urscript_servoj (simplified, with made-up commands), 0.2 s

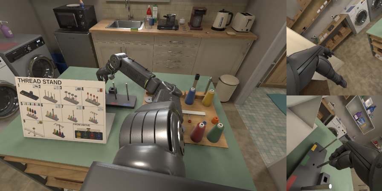R joints -20 59 43 81 72 -58 -28, 404 -668 144, 14 -12 -98, 98 -10 16, 0, tips 13 33 104, 20 43 105, 6 45 105, -8 33 50, -17 32 46. L joints -19 137 54 114 108 -70 61, 447 158 468, 0 0 -100, -100 0 0, 81, tips 13 10 103, 18 -89 104, 3 -90 105, -11 -90 102, -24 -88 86. Torso joints 818. Base. Head -80 42. Camera 67 -84 615, 13 -73 -67, -98 -17 0
right: servoj([-0.3512, 1.0310, 0.7458, 1.4072, 1.2577, -1.0099, -0.4958])
right: rq_move(255)
right: set_thumb([0.013, 0.033, 0.104])
right: set_index([0.020, 0.043, 0.105])
right: set_middle([0.006, 0.045, 0.105])
right: set_ring([-0.008, 0.033, 0.050])
right: set_little([-0.017, 0.032, 0.046])
left: servoj([-0.3390, 2.3994, 0.9455, 1.9937, 1.8886, -1.2290, 1.0624])
left: rq_move(0)
left: set_thumb([0.013, 0.010, 0.103])
left: set_index([0.018, -0.089, 0.104])
left: set_middle([0.003, -0.090, 0.105])
left: set_ring([-0.011, -0.090, 0.102])
left: set_little([-0.024, -0.088, 0.086])
set_torso([0.818])
set_base([0.000, 0.000, 0.0000])
set_head([-1.3968, 0.7345])

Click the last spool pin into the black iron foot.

right: servoj([-0.2810, 1.0284, 0.6355, 1.3469, 1.3018, -0.9525, -0.5842])
right: set_thumb([0.014, 0.042, 0.101])
right: set_index([0.019, 0.038, 0.104])
right: set_middle([0.005, 0.041, 0.103])
right: set_little([-0.016, 0.032, 0.046])
left: servoj([-0.3378, 2.3977, 0.9456, 1.9951, 1.8895, -1.2298, 1.0623])
set_base([0.000, 0.000, 0.0002])
